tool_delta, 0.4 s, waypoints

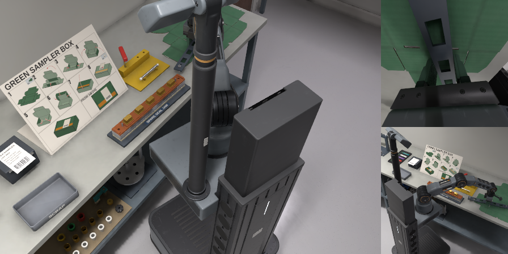R 43 1135 1424, 0 100 0, 92 0 -39, 38. Base. Camera 1168, 2 77 63, 100 -2 0

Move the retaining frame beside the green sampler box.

R500499516500500500463 B500500500
